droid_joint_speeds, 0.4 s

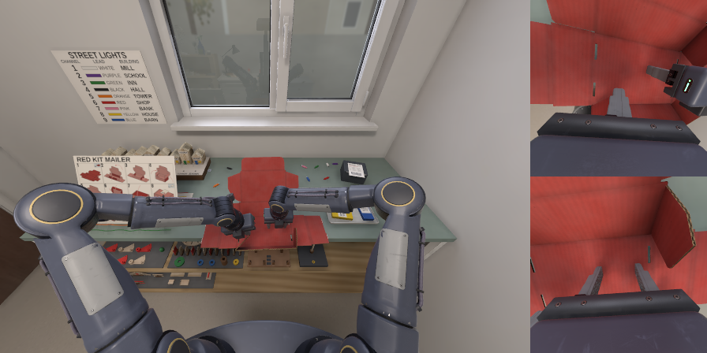R joints 10 56 45 98 -75 61 68, 505 -51 756, 21 1 -98, 3 -100 0, 59. L joints 24 41 51 117 -71 42 77, 447 69 797, 28 -25 -93, 4 -96 27, 0. Torso joints 389. Base. Head 0 40. Camera 56 0 1412, 76 0 -64, 0 -100 0

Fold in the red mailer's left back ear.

[0.00, 0.00, 0.00, 0.00, 0.00, 0.00, 0.00, 0.46, 0.41, 0.35, 0.35, -0.83, 0.72, 0.54, -1.22, 1.00, 0.001, 0.000, 0.000, 0.000, 0.00, 0.00]
